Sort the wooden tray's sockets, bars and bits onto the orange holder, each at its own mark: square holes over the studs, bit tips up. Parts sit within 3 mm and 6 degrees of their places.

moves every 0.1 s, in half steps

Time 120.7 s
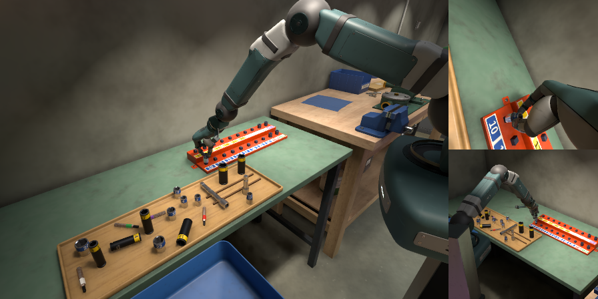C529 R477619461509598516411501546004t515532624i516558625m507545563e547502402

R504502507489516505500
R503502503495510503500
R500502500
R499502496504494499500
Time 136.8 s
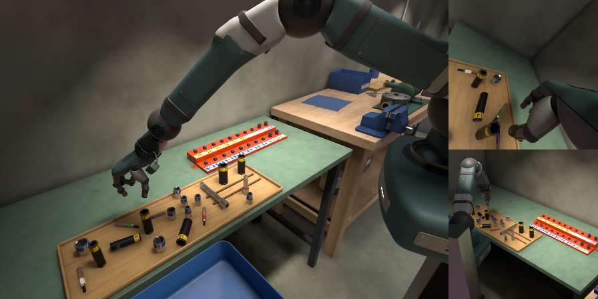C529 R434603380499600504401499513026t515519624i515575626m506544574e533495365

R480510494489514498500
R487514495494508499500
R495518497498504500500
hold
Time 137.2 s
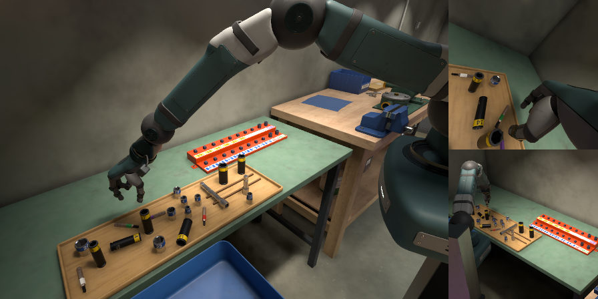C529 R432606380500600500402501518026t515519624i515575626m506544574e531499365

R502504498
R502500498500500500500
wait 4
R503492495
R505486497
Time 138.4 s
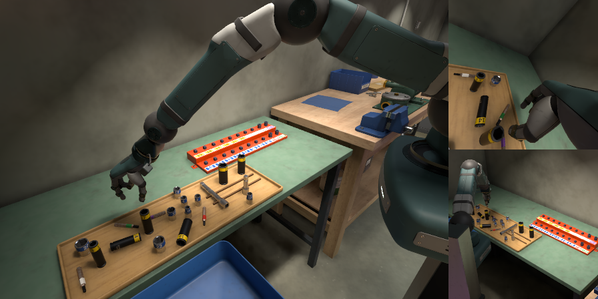C529 R434605379500600499402500518026t515519624i515575626m506544574e532497365

R503506497
R502502498
hold
hold
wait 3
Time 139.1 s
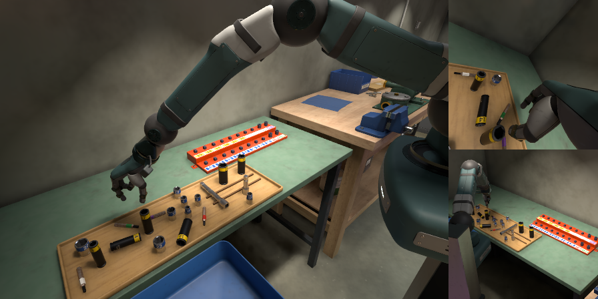C529 R434606379500600499402501518026t515519624i515575626m506544574e532498365

R502494498
R502488498
hold
R503502497
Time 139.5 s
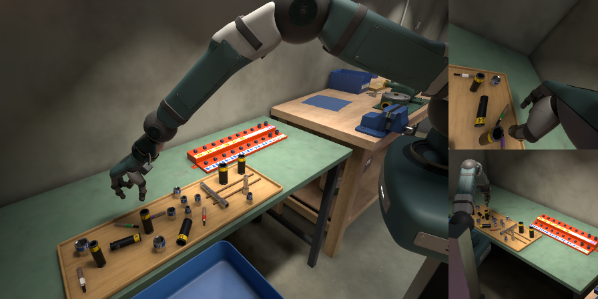C529 R434604379500600499402500518026t515519624i515575626m506544574e532497365

R502508498
R502510498
hold
hold
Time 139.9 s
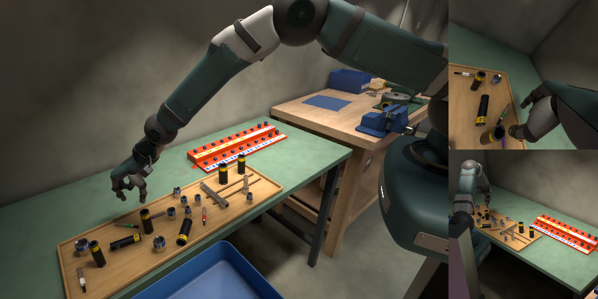C529 R434606379501600499402501518026t515519624i515575626m506544574e532498365

hold
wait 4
R506490492502496502500
R513484485504492501500
R518488480508488500500
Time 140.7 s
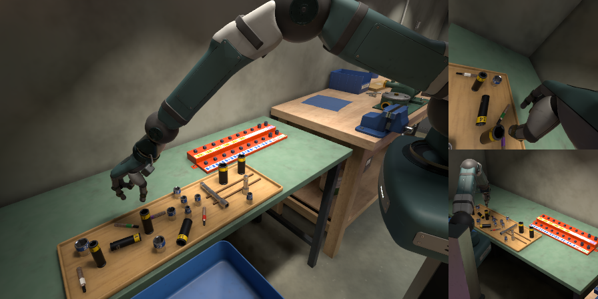C529 R435604378500600501401500516026t515519624i515575626m506544574e533496364

R521498475510486500500
R521504475510484500500
R523508474510484500500
R523510474510484500500
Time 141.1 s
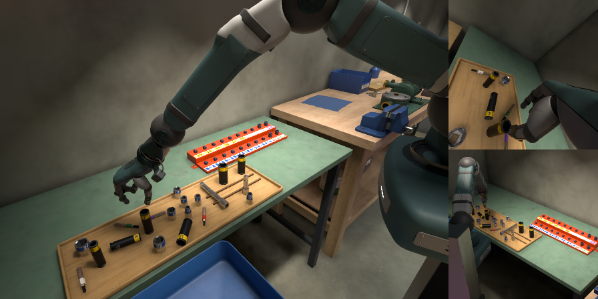C529 R439604374499600508400499504026t515519624i515575626m506544574e534492362

R523512472511484502500
R521514473511484502500
R523514472510484500500
R524516472510484500500
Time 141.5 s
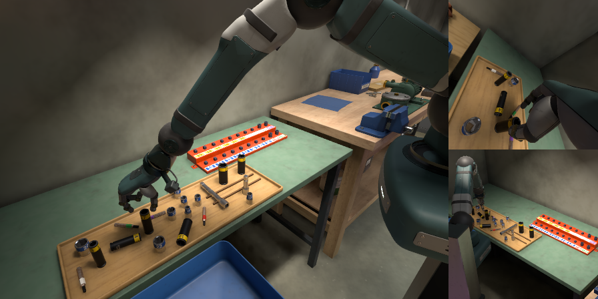C529 R443607370497599514400498493026t515519624i515575626m506544574e535491360

R524516472511482502500
R526518470513480501500
R528522467513480501500
R528526467513480501500
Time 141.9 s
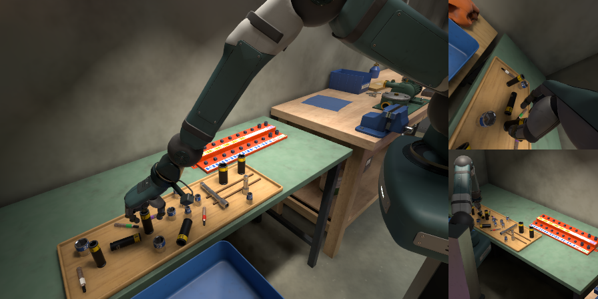C529 R448611364493597523403499478026t515519624i515575626m506544574e535490357

R528526469513480501500
R526530472511482502500
R523532474509486502500
R515528482506490501500
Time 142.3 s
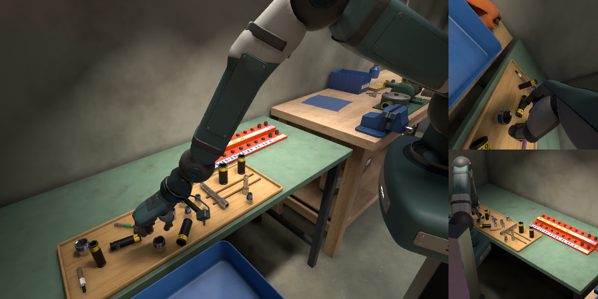C529 R453617359489595530406500465026t515519624i515575626m506544574e534492354

R506522490
R503512493
hold
R501500496
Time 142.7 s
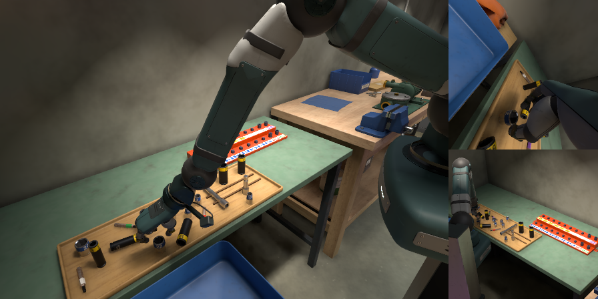C529 R454620358488594531407500463026t515519624i515575626m506544574e533493354

hold
hold
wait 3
R503494497t500501500i500498500
R503490497
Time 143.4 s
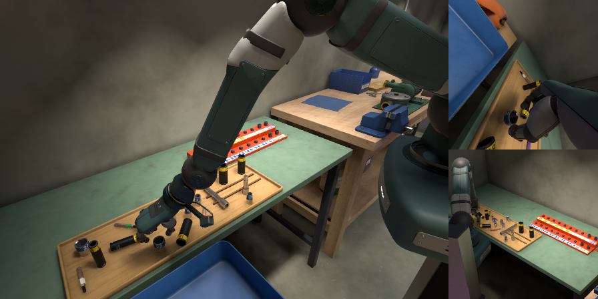C529 R454619358488594531407500463025t515519624i515574626m506544574e533493354

hold
R503500495t500501500
R503508495
R503514497
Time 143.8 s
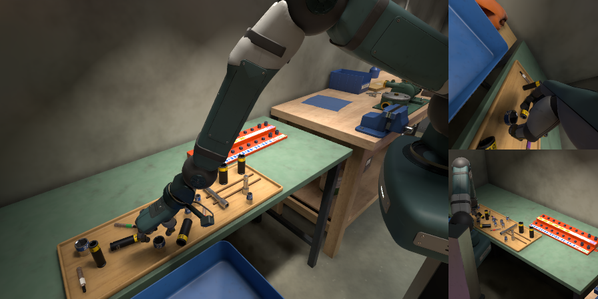C529 R454619358488595530407500463024t515520624i515574626m506544574e533493354

R503518497
R502520498
R501520496
R501516496
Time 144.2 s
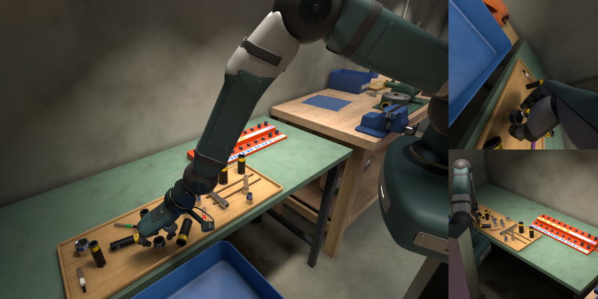C529 R454623358488595530407500463023t515520624i515574626m506544574e531496354

hold
R503504497
hold
hold
Rt500505500i500494500
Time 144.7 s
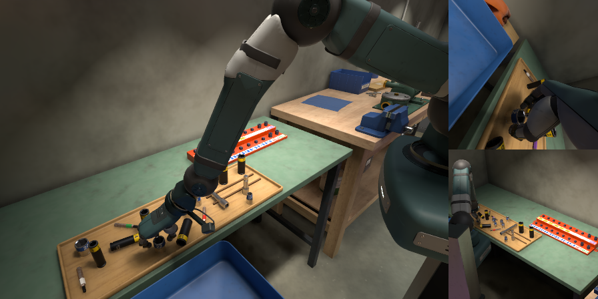C529 R454624358488595531407500463023t515520624i515574626m506544574e531497354

hold
Rt500505500i500494500
Rt500504500i500496500
Rt500504500i500499500
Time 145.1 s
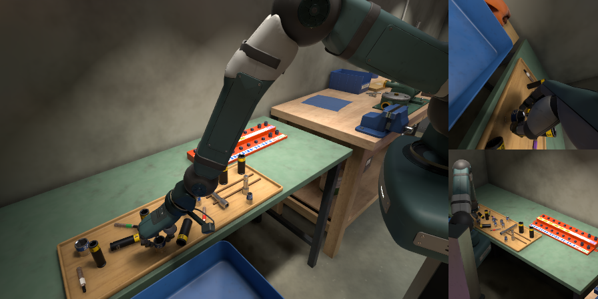C529 R454624358488595531407500463015t515526625i516568626m506544574e531497354

Rt500501500i500496499
Rt500504499i500492498m500500498
Rt500505499m500500497
Rt500507498i500492498m500500497
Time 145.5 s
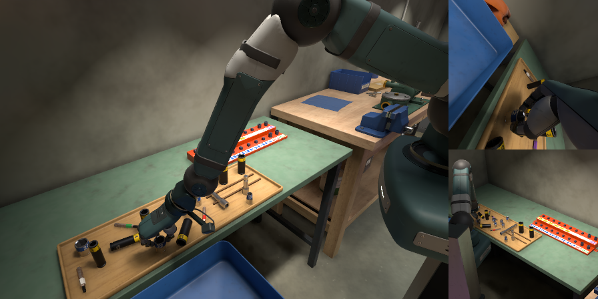C529 R454624358488595531407500463014t515525625i515566625m506544572e531497354

Rm500500497
Ri501493499m500500497
Rm500500497
hold
Ri501493498m500500497
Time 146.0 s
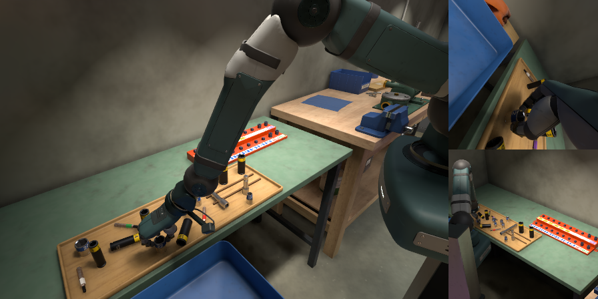C529 R454624358488595531407500463014t515526624i515566626m506544568e531497354

hold
R502500498498502500500
R500502498493508497500
R500502498491514496500
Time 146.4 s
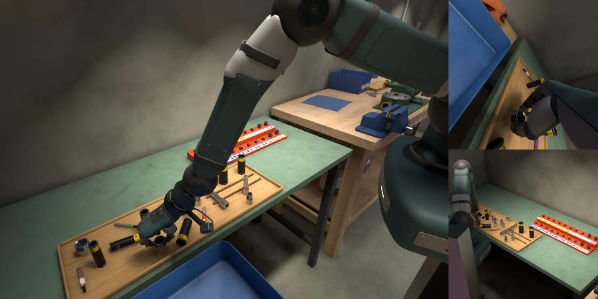C529 R454624358491596528406500467014t515525624i515565625m506544566e531497354

R500502500489514496500
R500502500491512498500
R502504498
hold
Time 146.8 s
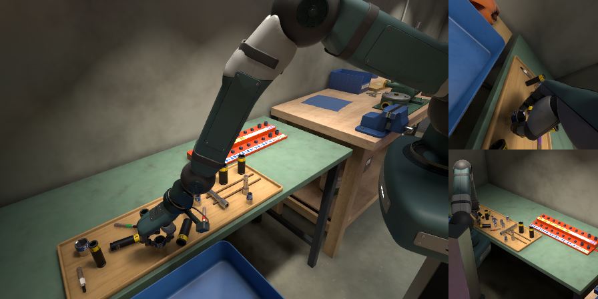C529 R454625358494597524404500473014t514526624i515566625m506544566e531497355

hold
R502484498t502509498i501492498
R502462498t502511498i501490498m500501498
R504432501500502500500
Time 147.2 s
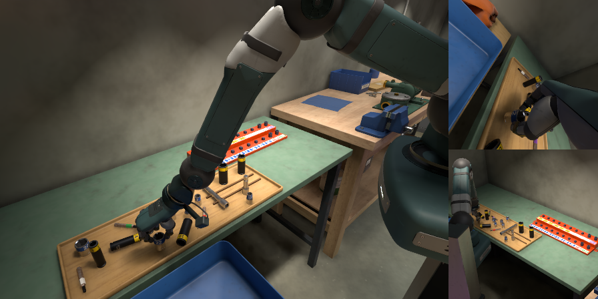C529 R454619359494597524404500473014t515526624i515566626m506545565e532494355

R510412510m500501498
R518404525500506500500i502489497
R526412543500508500500m500500499
R534430562500512500500
